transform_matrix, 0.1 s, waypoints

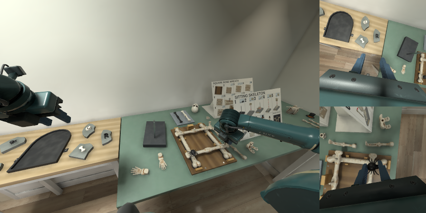R 392 -457 115, 14 -43 -89, -95 -32 1, 30. L 451 233 345, 49 1 -87, 1 -100 0, 43. Base. Camera 116 -22 570, 81 -21 -55, -25 -97 0
right matrix: 0.286 -0.949 0.136 0.392 -0.847 -0.317 -0.428 -0.457 0.449 0.008 -0.894 0.115; gripper: 0.030
left matrix: 0.869 0.010 0.494 0.451 0.008 -1.000 0.006 0.233 0.494 -0.001 -0.869 0.345; gripper: 0.043
base: 0.000 0.000 0.000

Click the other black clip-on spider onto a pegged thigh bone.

right matrix: 0.226 -0.968 0.105 0.396 -0.865 -0.250 -0.436 -0.461 0.449 0.008 -0.894 0.090; gripper: 0.000
left matrix: 0.869 0.010 0.494 0.451 0.008 -1.000 0.006 0.233 0.494 -0.001 -0.869 0.344
